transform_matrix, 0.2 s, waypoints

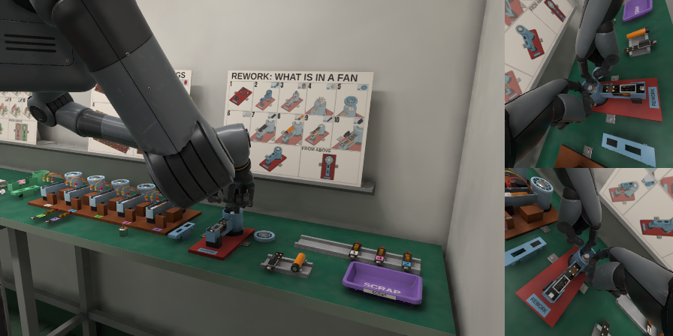R 442 66 84, -9 -11 -99, 66 74 -14, 0, tips 35 77 94, 29 110 120, 6 40 65, -13 38 60. L 405 176 84, -14 3 -99, -97 20 14, 0, tips 35 -77 94, 30 -110 120, 6 -40 65, -13 -38 59. Base. Camera 68 -716 418, 46 86 -23, 88 -47 2
right matrix: -0.746 0.660 -0.088 0.442 0.666 0.738 -0.108 0.066 -0.007 -0.139 -0.990 0.084; gripper: 0.000; thumb: 0.035 0.077 0.094; index: 0.029 0.110 0.120; middle: 0.006 0.040 0.065; ring: -0.013 0.038 0.060
left matrix: -0.204 -0.970 -0.136 0.405 -0.979 0.202 0.028 0.176 0.000 0.139 -0.990 0.084; gripper: 0.000; thumb: 0.035 -0.077 0.094; index: 0.030 -0.110 0.120; middle: 0.006 -0.040 0.065; ring: -0.013 -0.038 0.059
base: 0.000 0.000 0.000

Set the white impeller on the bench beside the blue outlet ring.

right matrix: -0.746 0.660 -0.086 0.443 0.666 0.738 -0.107 0.066 -0.007 -0.137 -0.991 0.077; thumb: 0.035 0.076 0.094
left matrix: -0.204 -0.970 -0.134 0.406 -0.979 0.202 0.028 0.176 0.000 0.136 -0.991 0.078; middle: 0.006 -0.041 0.065
